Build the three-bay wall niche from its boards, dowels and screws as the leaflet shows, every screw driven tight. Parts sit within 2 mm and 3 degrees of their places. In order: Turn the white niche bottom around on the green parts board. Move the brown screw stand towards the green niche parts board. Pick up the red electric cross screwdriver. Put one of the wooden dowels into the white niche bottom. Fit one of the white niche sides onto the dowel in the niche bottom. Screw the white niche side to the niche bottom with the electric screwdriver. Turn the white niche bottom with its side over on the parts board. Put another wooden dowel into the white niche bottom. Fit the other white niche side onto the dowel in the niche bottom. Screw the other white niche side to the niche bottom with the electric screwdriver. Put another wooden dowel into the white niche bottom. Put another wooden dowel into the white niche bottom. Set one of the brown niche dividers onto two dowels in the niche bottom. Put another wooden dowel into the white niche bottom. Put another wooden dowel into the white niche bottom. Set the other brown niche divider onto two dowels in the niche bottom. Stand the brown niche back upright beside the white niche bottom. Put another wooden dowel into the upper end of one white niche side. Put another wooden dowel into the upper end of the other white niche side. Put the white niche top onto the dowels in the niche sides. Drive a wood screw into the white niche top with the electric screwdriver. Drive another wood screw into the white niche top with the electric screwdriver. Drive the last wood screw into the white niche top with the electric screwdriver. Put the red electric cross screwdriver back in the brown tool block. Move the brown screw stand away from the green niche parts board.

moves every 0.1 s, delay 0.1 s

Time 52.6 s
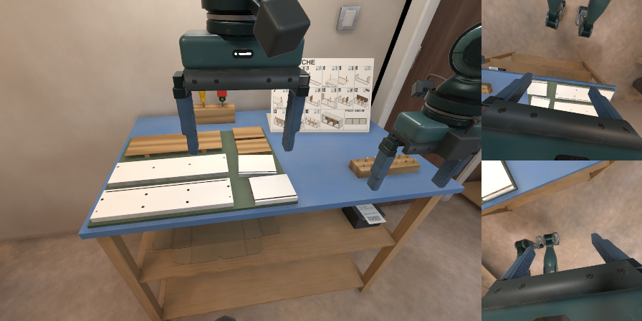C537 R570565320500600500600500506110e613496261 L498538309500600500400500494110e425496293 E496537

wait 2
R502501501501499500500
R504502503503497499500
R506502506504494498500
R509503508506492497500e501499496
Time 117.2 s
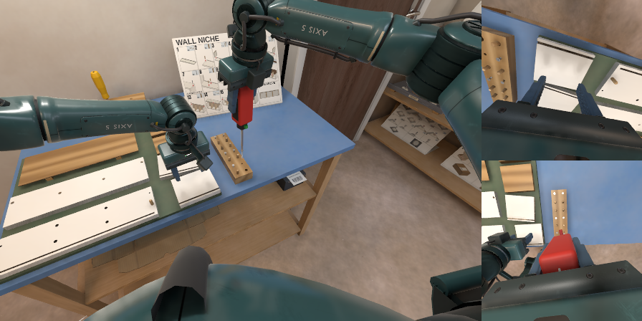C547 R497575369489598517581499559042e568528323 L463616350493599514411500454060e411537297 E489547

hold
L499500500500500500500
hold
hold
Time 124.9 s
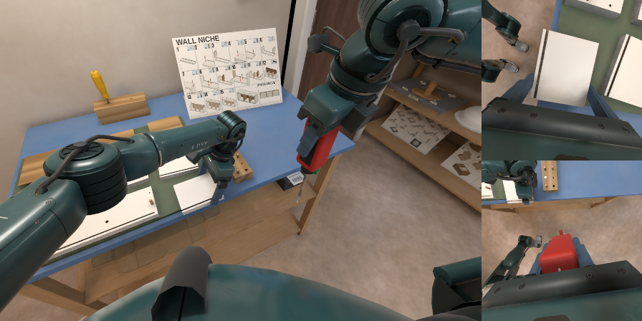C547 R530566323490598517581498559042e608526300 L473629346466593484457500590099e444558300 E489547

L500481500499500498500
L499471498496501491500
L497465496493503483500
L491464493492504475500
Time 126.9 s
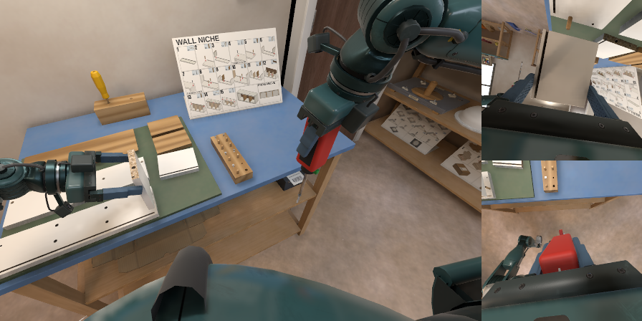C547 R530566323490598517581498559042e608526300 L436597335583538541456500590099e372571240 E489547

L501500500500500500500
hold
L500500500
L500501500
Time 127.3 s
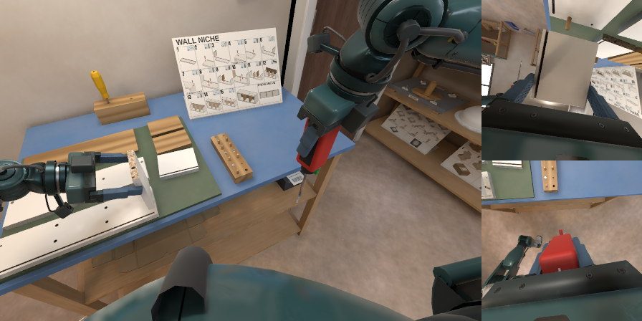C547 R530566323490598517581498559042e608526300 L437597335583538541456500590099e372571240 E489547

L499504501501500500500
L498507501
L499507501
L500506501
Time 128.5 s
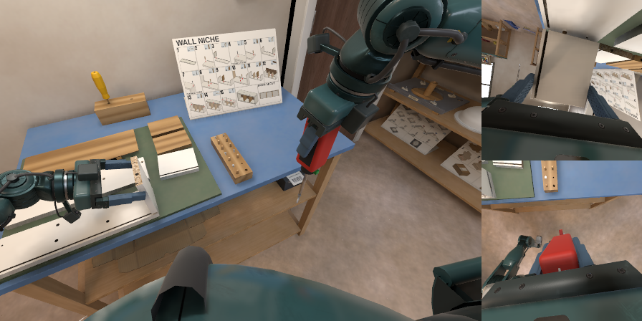C546 R530566323490598518581498559042e608526301 L436604337584535541456499590099e374575241 E489547

L500528499
L500528499
L500523499498499505500
L500518499
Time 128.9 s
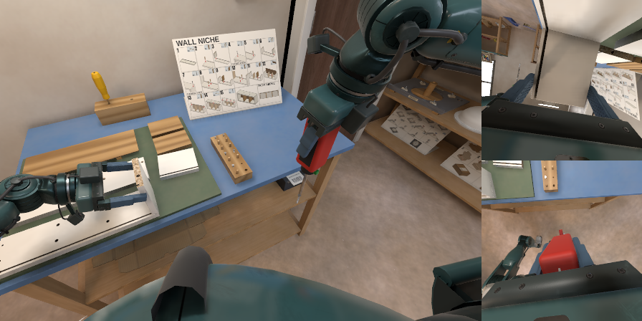C546 R529566323490598518581498559042e607526301 L436605337585532541457499590100e375577242 E489547

L500509499
L500502499
L500500499
hold
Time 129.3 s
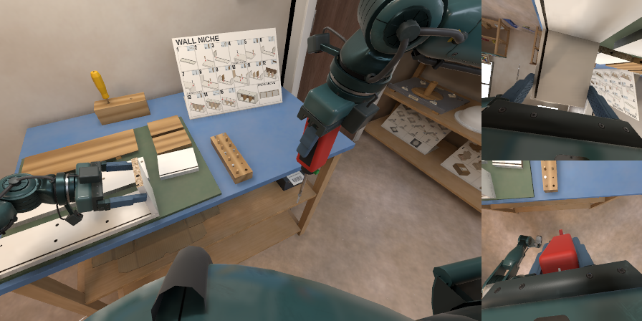C547 R530566323490598517581498559042e608526300 L436605336584535542456499590100e374575240 E489547

hold
hold
E501499
L500499500499500502500 E516497
E544492
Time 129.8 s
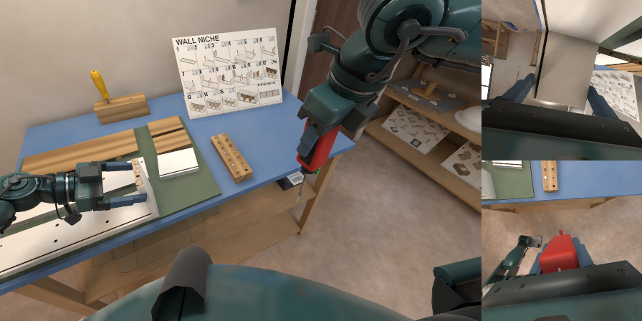C546 R530566323490598517581498559042e608526300 L437605336583537541456499590099e374574241 E489546

E579486
E608480
E625477
E625478
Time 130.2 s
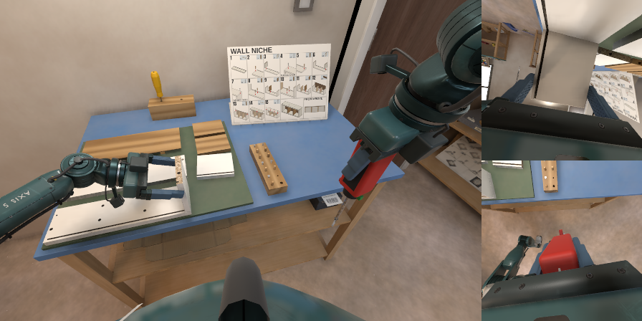C544 R553567310495598519594498535042e622527267 L467606347591538518481499598099e381575272 E504544

E608481
E576486
hold
hold
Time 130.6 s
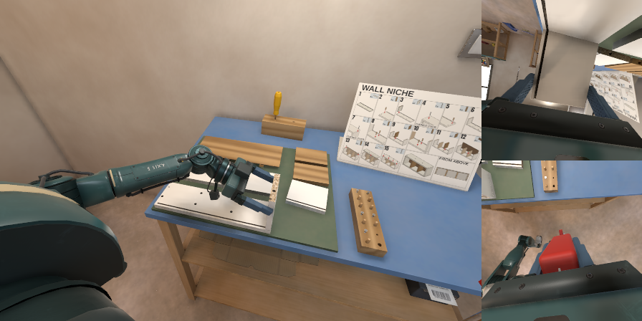C538 R585569272505598519599498485042e624529200 L527608346588538471531499595099e416577322 E533538

hold
hold
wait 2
L499500500
L498495501500501499500
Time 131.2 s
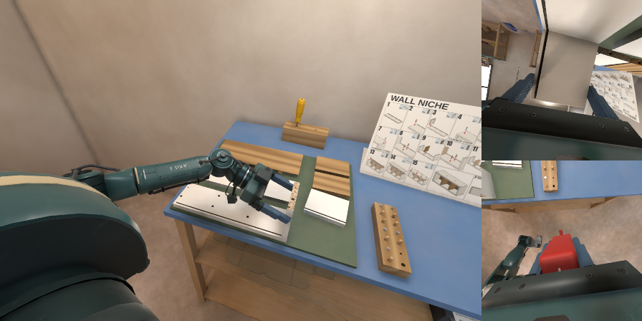C538 R586569268506598519598498482042e623529196 L532608345587538468535499594099e419577325 E536538

L495485501498501495500
L493478502497500492500
L491475502497500491500
R498497502499502505500 L488468504496500489500
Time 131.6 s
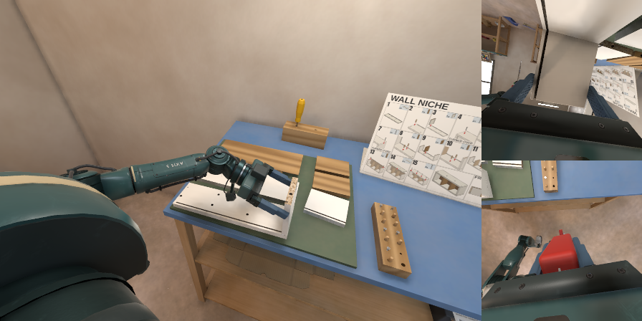C538 R586569268506598519598498482042e623529196 L530603346589532467535499594099e418577324 E536538

R496493505497504512500 L482460506495500485500
R491493513495507520500 L477454508494500483500
R487498524494510526500 L472452510494500482500
R484505534493511529500 L469453511494500482500
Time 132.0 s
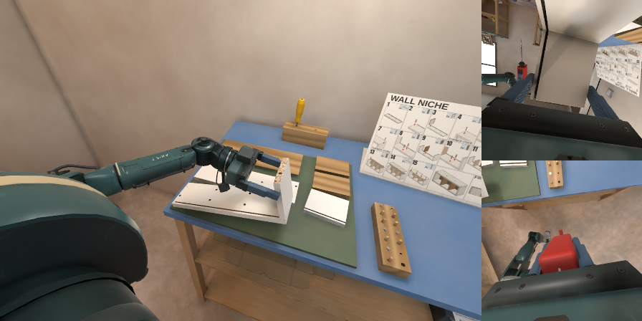C538 R584567273485598514595518473042e624531200 L521584349593509465535499594099e410574321 E536538

R482509540493512530500e500514529 L467456512494500482500
R480511543493512531500e498517532 L463458513493500482500
R478513545493512532500e496522534 L461461514493501482500
R477514548492512532500 L459465515494501482500e493504491
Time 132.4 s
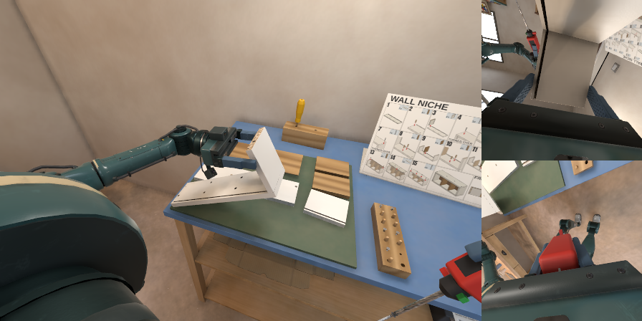C538 R577571287450586510576549457042e623536210 L508568353593485465535499594099e405572318 E536538

R476513550492512531500 L456467516494500482500e495506491
R474512551493512531500 L454471516493500482500e496506492
R471512552493513531500 L452474517493500482500
R470511553493513531500 L452479517494500482500
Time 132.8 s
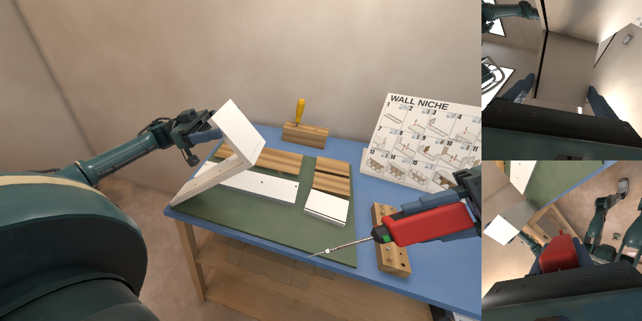C538 R565577311415551515532571437042e617553230 L487552361584457468535499594099e402573314 E536538

R467508554493512531500 L450482518494501481500
R464505553493512531500 L452486518494501483500
R460502552493512530500 L457491516494500485500
R457497549493511528500 L469497511496500489500
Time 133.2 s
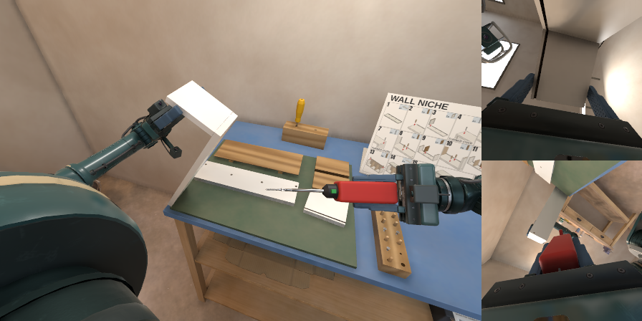C538 R553581332405516526492569428042e606566242 L468544368573437472535498594099e402575313 E536538

R453491544494510526500e457522528 L486501505
R454486537495509522500
R459484526496506516500
R472486515498504509500
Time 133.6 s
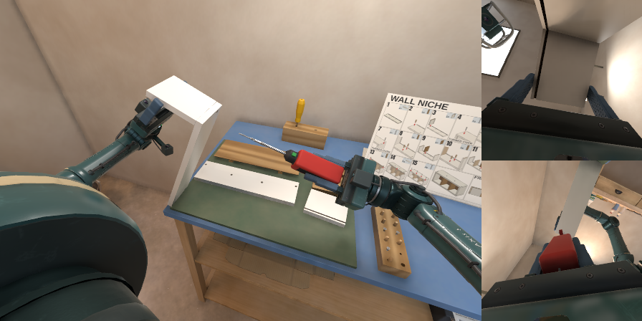C538 R532578352411481541455551426042e585577256 L460543371566430474535498594099e403577313 E536538

R487492506500502504500
R496496501
R499498500
R499498500500499500500
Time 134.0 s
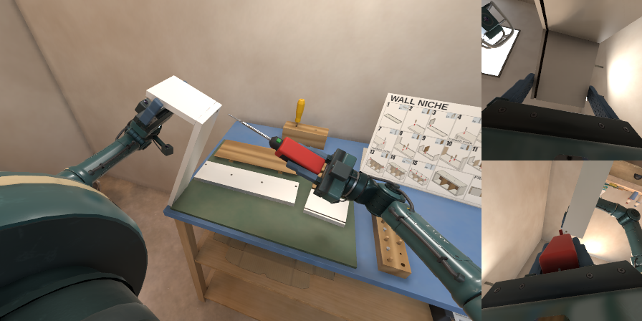C538 R527575355413476544450547427042e582578257 L460543371566430474535498594099e403577313 E536538

hold
hold
R495499500
R491499501501499501500
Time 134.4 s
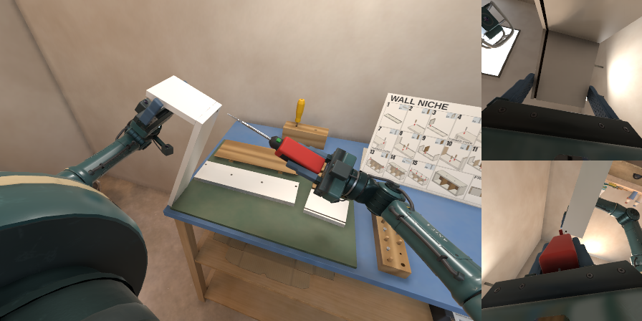C538 R527575355413477543451547427042e582578257 L460543371566430474535498594099e403577313 E536538

R488500502501499502500
R489500502501499502500
hold
R498500500
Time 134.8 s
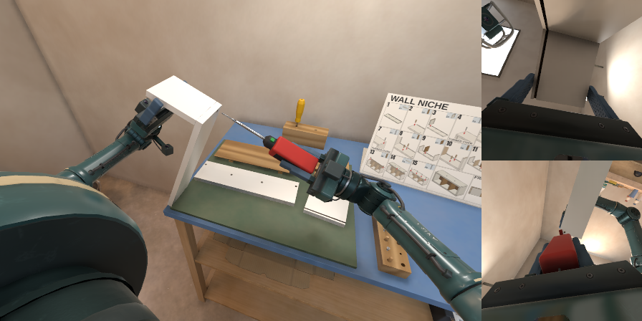C538 R523575355413475542451547427042e579578258 L460543371566430474535498594099e403577313 E536538

hold
hold
R497498502
R494497503
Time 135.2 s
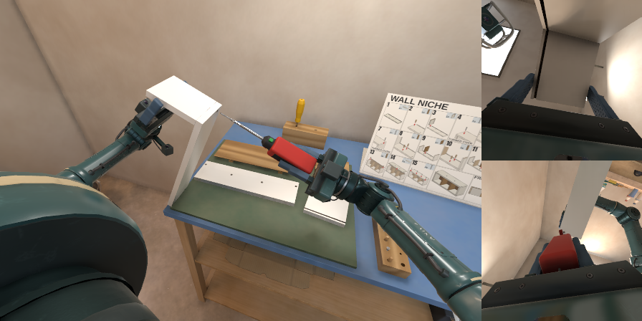C538 R522575355413474542451547427042e579578259 L460543371566430474535498594099e403577313 E536538

R493496503
R493497503
R492496503
R490495503
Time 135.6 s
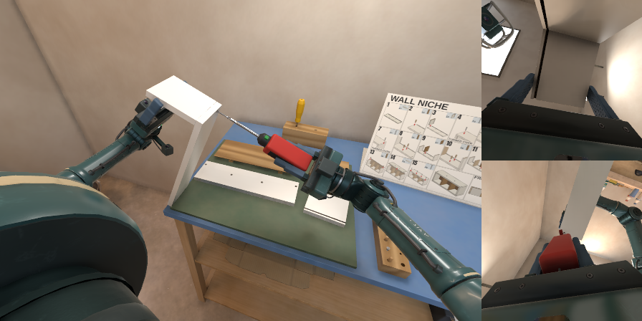C538 R519574357413474542451547427042e577578260 L460543371566430474535498594099e403577313 E536538

R489494503
R490494504
R490494504500500500500
R487493503
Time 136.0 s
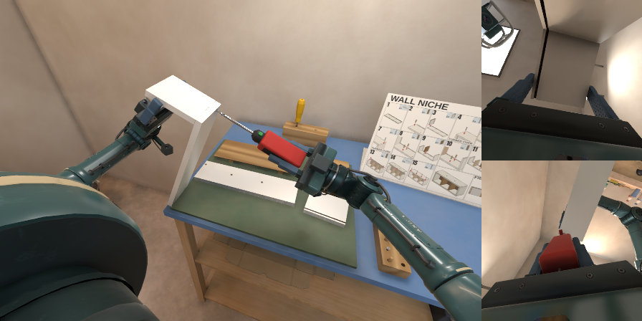C538 R516572358413475542451547427042e575577261 L459542371566429475534498594099e403577313 E536538

R487493502
R488493502
hold
hold
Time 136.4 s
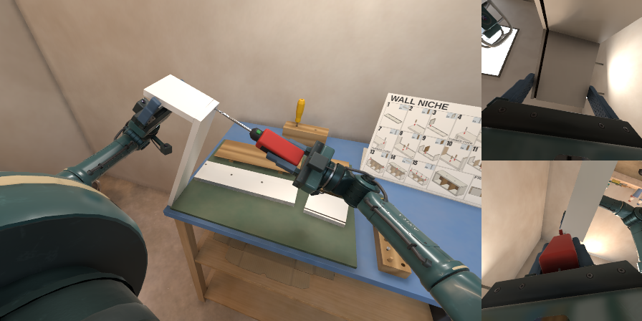C538 R515572359413474543450547427042e575577261 L458542372566429476532497595099e403577312 E536538

R489494500
R489494500
R489494500
R489494500
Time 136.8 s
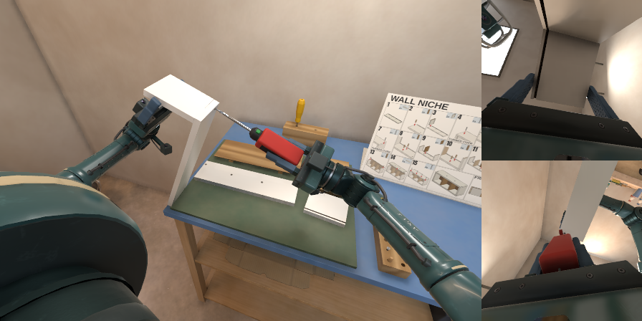C538 R515572359413474543450547427042e575577262 L458542372566429476532497595099e403577312 E536538

R489494500
hold
R489494500
hold
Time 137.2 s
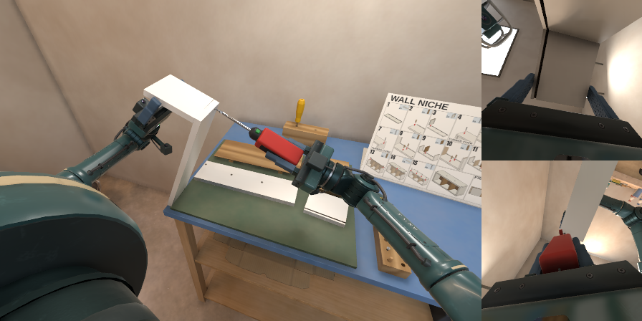C538 R515571359414474543450547427042e575577262 L458542372566429476532497595099e403577312 E536538

R489494501
hold
R488494500
hold
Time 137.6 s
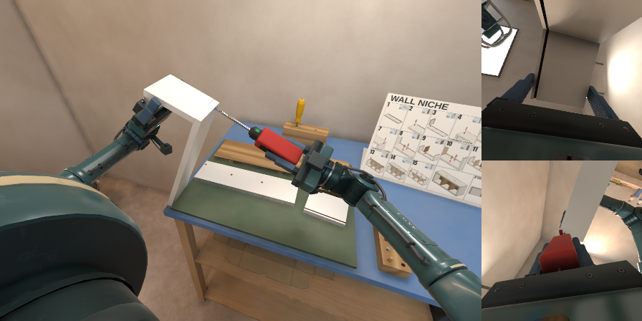C538 R515571359413474543450547427042e574577262 L458542372566428476532497595099e403577312 E536538

hold
hold
R489494500
hold
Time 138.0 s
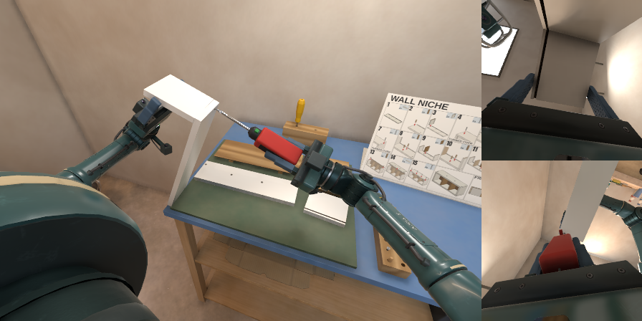C538 R514571359414474543450547428042e574577262 L458542372566428476532497595099e403577312 E536538

R488494501
hold
hold
hold
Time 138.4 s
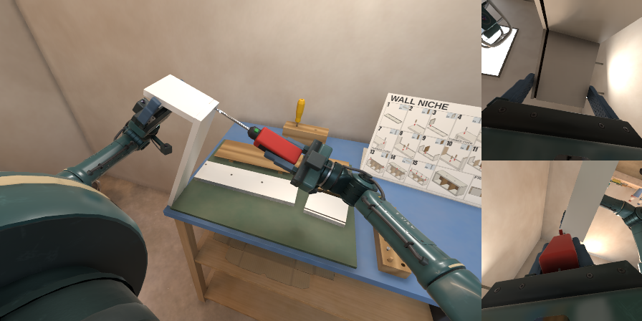C538 R514571360414474543450547428042e574577262 L458542372566428476532497595099e403577312 E536538

R488494500
hold
hold
R488494500
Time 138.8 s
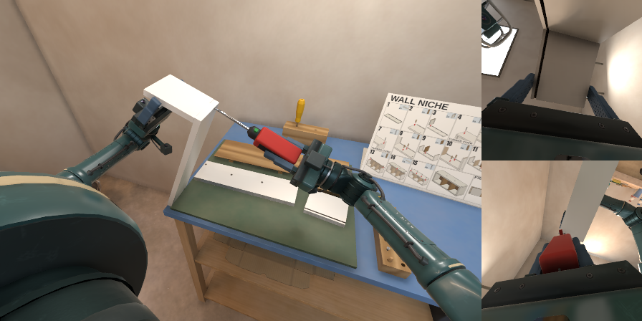C538 R514571360414474543450547428042e574577262 L458542372566428476532497595099e403577312 E536538

hold
hold
R488494500
hold
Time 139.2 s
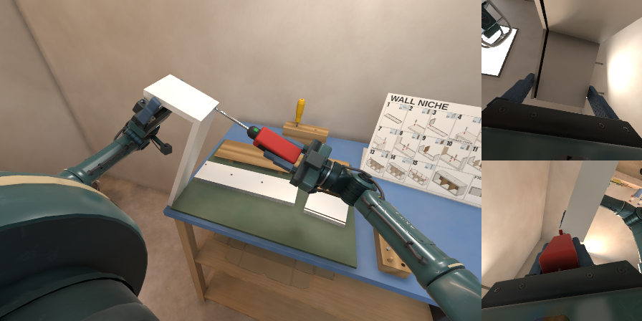C538 R514571360414474543450547428042e574577262 L458542372566428476532497595099e403577312 E536538

R488494500
R488493500
hold
R488494500
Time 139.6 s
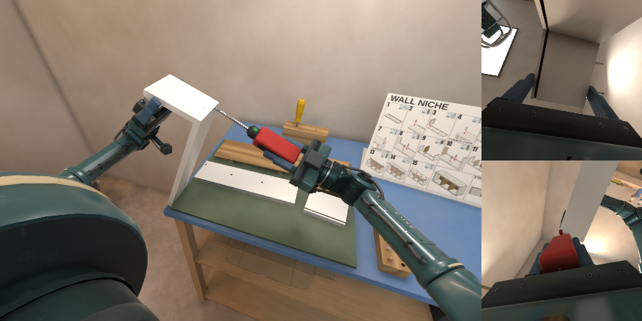C538 R514571360414474543450547428042e574577262 L458542372566428476532497595099e403577312 E536538

R488494500
R487494500
hold
hold
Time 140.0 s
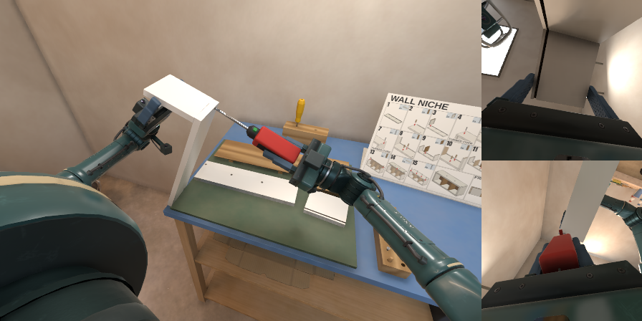C538 R513571360414474543450547428042e574577262 L458542372566428476532497595099e403577312 E536538

R487493500
hold
hold
hold
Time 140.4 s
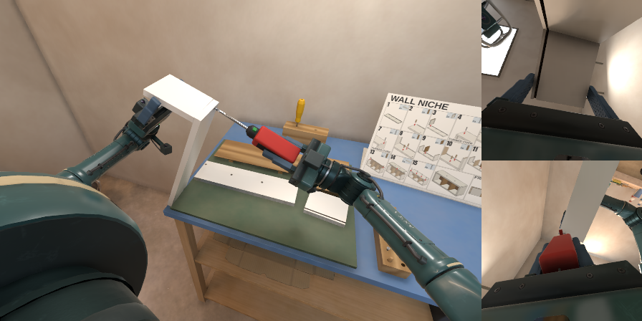C538 R513571360414474543450547428042e573577262 L458542372565428476532497595099e403577312 E536538

R487493500
hold
hold
R487493500
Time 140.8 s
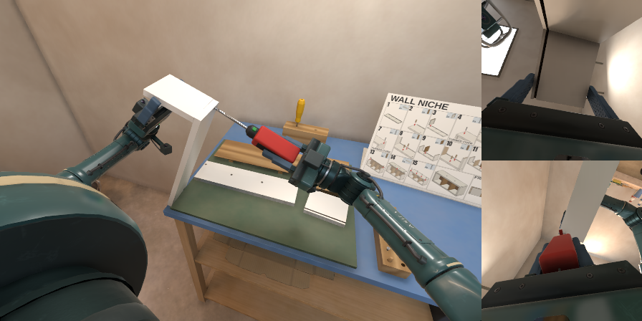C538 R513570360414474543450547428042e573577262 L458542372565428476532497595099e403577312 E536538

hold
R487493500
R487493500
hold
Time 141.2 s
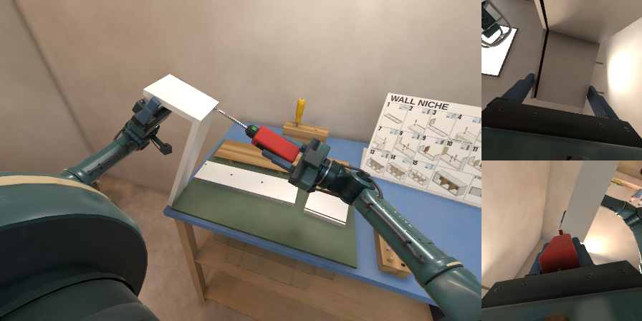C538 R513570360414474543450547428042e573577262 L458542372565428476531497595099e403577312 E536538

R486493500
hold
hold
R487493500
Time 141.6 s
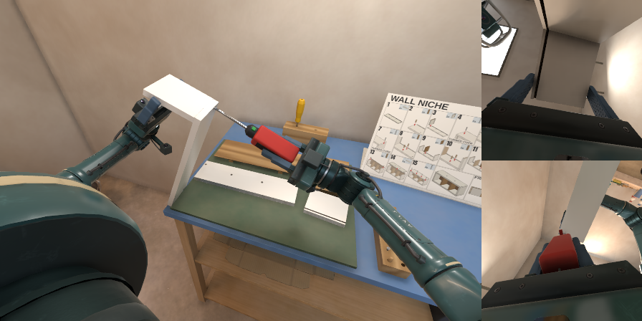C538 R513570360414474543450547428042e573577262 L458542372565428476531497595099e403577312 E536538

R486493501
hold
hold
hold
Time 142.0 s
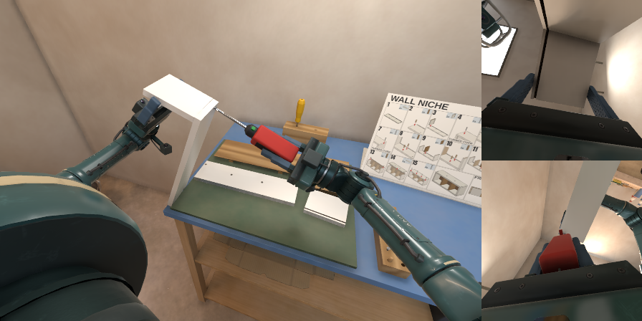C538 R512570360414474543450548428042e573576263 L458542372565428477531498595099e403577312 E536538

R486492500
hold
hold
R486493500
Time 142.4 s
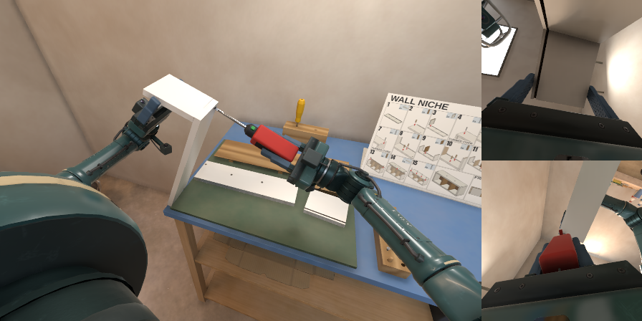C538 R512570360414474543450548428042e573576263 L458542372565428477531498595099e403577312 E536538

hold
hold
R486492500
hold
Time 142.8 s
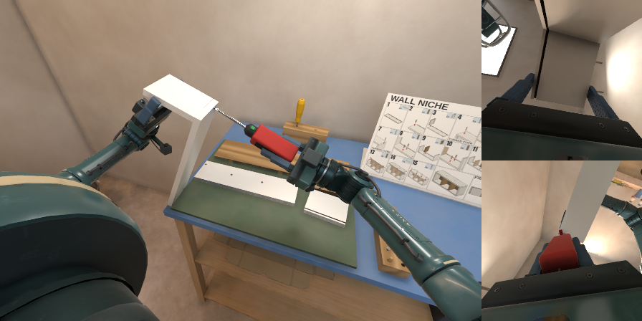C538 R512570361414474543450548428042e573576263 L458542372565428477531498595099e403577312 E536538

R485492500
hold
hold
hold
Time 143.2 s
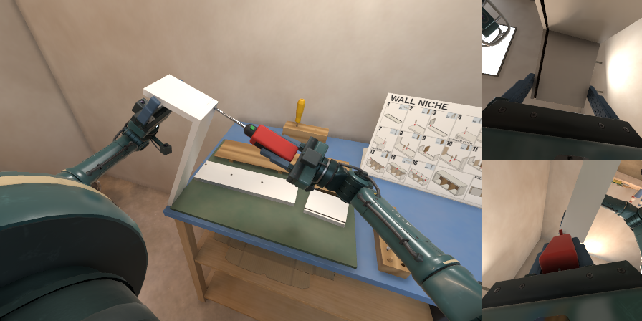C538 R512570361414475544450548428042e572576263 L458542372565428477531498595099e403577312 E536538

hold
hold
R485492500
hold
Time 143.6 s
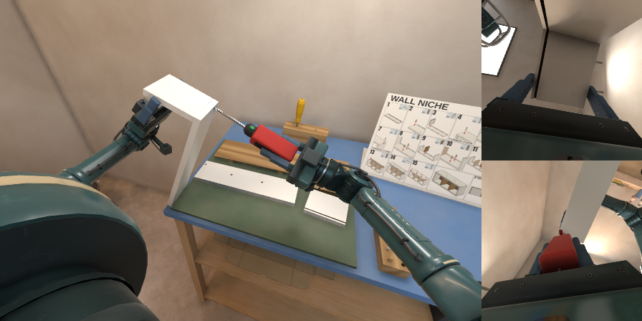C538 R512570361414474544450548428042e572576263 L458542372565428477531498595099e403577312 E536538

hold
R485492500
hold
R485492500
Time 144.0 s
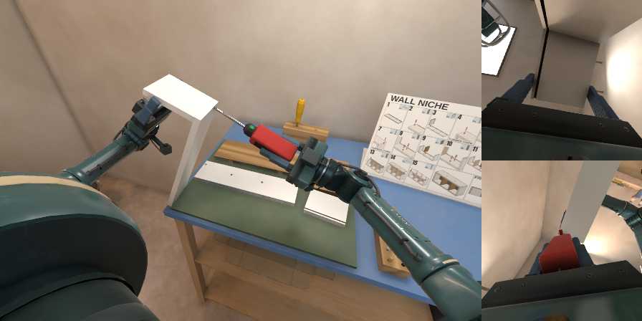C538 R512570361414474544450548428042e572576263 L458542372565428478531498595099e403577312 E536538

hold
R485492500
hold
R485492500
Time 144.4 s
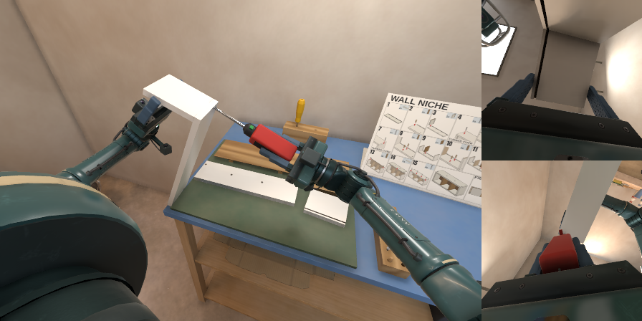C538 R511570361414474544450548428042e572576263 L458542372565428478531498595099e403577312 E536538

R485492500
hold
hold
hold
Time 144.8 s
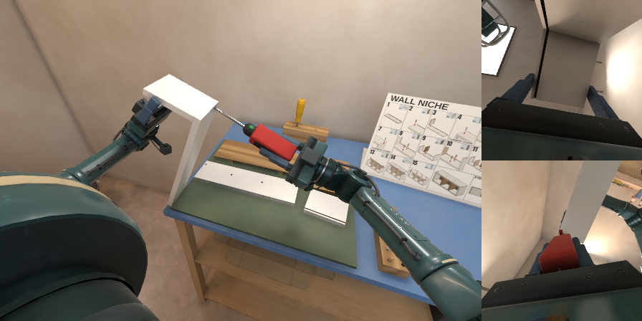C538 R511570361414475544450548428042e572576263 L458542372565428478531499595099e403577312 E536538

hold
hold
hold
hold
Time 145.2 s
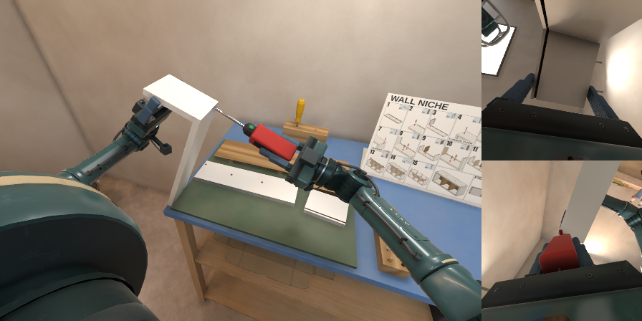C538 R511570361414475544450548428042e572576263 L458542372565428478531499595099e403577312 E536538

hold
hold
hold
R496497496
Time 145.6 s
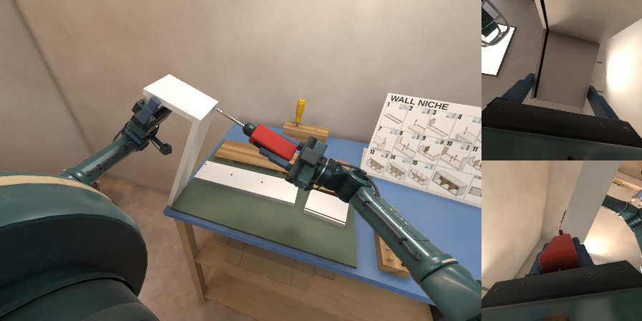C538 R511570361414475544450548428042e572576263 L458542372565428478531499595099e403577312 E536538

R507502492
R519507489
R529511487
R542513481e529507479
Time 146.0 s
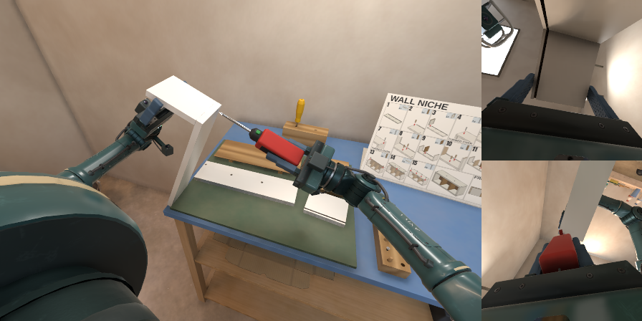C538 R519573357413475542451547427042e577578260 L460543371566429475534498594099e403577313 E536538

R549512475e535506474 L504504499
R553510471500500500500 L517505494502501504500
R552505469 L532507488503501508500
R550500466 L542511483505500511500
